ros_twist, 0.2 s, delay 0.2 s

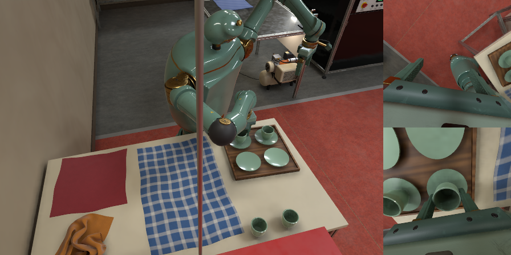R 323 -75 862, 0 0 -100, -61 -79 0, 56. L 390 373 1031, 1 0 -100, 0 -100 0, 110. Base. Camera 734 -900 1774, -47 55 -69, 77 64 -2

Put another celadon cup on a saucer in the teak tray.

right_twist: {linear: {x: 0.003, y: 0.000, z: -0.014}, angular: {x: 0.00, y: 0.00, z: 0.00}}
right_gripper: {position: 0.046}
left_twist: {linear: {x: 0.000, y: 0.000, z: 0.000}, angular: {x: 0.00, y: 0.00, z: 0.00}}
left_gripper: {position: 0.110}
cmd_vel: {linear: {x: 0.000, y: 0.000}, angular: {z: 0.00}}
